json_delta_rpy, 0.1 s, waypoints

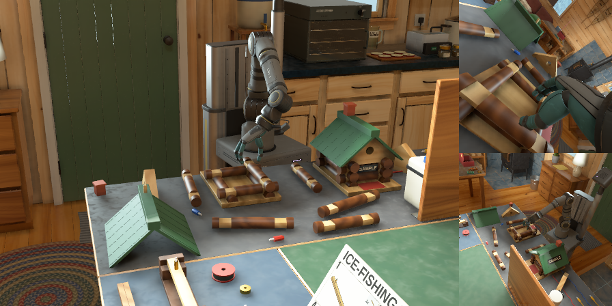R 355 -215 905, 0 0 -100, -23 -97 0, 47, tips 13 10 104, 18 69 105, 3 69 105. Base. Camera 1806 -1110 1573, -82 46 -35, 49 87 0

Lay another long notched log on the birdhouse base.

{"arm": {"position": {"x": -31.3, "y": -84.0, "z": 12.9}, "rotation": {"roll": -0.1, "pitch": 0.1, "yaw": 0.7}, "thumb": {"thumb_x": 0.1, "thumb_y": -0.3, "thumb_z": 0.0}, "index": {"index_x": 0.0, "index_y": 0.2, "index_z": 0.0}, "middle": {"middle_x": 0.0, "middle_y": 0.1, "middle_z": 0.0}}, "base": {"forward": 0.5, "left": 0.8, "turn_left": 0.0}}
